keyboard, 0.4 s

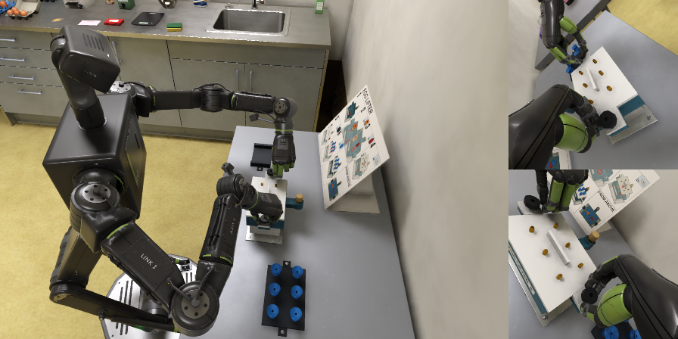R 39 818 620, -2 100 1, 93 1 37, 19, tips 16 29 124, 24 63 125, 6 61 125, -10 42 56, -22 42 51. L 88 820 820, 4 100 1, 10 -1 100, 0, tips 17 -48 119, 20 -59 124, 6 -54 122, -10 -42 56, -22 -42 51. Base. Camera 938, 1 70 71, 100 -1 0

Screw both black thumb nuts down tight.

R> a2 r1 w1 x15 thumb -1 0 1 index 0 -1 0 middle 0 -1 -1 ring 0 2 -1 L> r1 s1 e6 l1 thumb 0 -1 0 index 0 1 0 middle 0 2 0 ring 0 -1 -1
